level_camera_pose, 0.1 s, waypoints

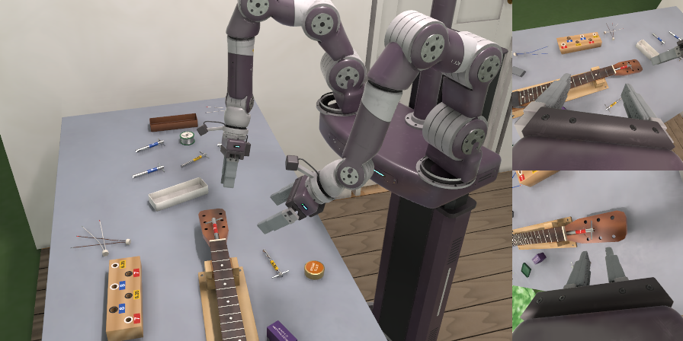R -88 866 1223, -16 91 -39, -22 35 91, 30. L 26 757 948, -73 64 22, 29 0 96, 94. Camera 1039, -1 56 83, 100 1 0
R478717556484591461478535591030 L507689487427564522529500596094

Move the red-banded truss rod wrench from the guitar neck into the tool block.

R476719554493591460490539591030
